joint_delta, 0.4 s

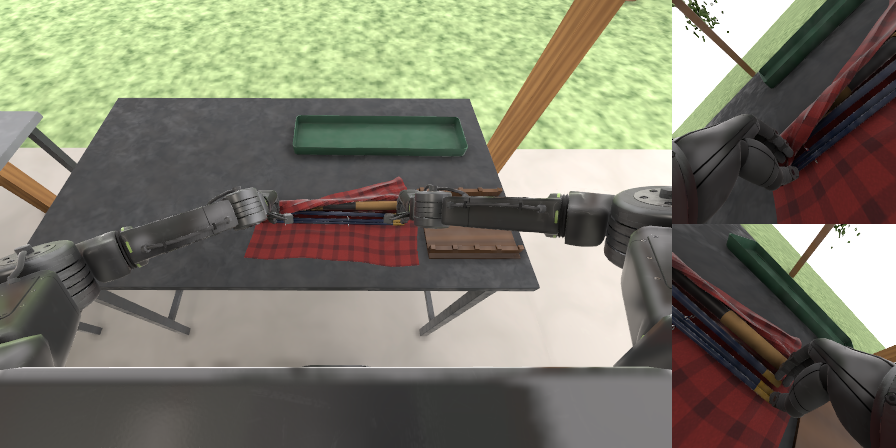R joints 66 42 -107 97 22 -52 89, 524 -174 32, 0 0 -100, 100 -1 0, 15, tips 12 25 104, 18 53 106, 3 53 105, -11 53 103, -23 54 92. L joints 44 41 -77 96 18 -58 70, 525 162 31, 0 0 -100, -100 0 0, 13, tips 13 -26 105, 18 -52 106, 3 -53 105, -11 -53 103, -23 -53 92. Torso joints 870. Base. Head 0 59. Camera 122 0 664, 51 0 -86, 0 -100 0

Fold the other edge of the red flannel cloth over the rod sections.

R493515499533481482514521t501490501i500511500m500511500r500512500l500512500 L499514486529489490522523t500513500i500487500m500488500r500488500l500488500 T499 B500500500
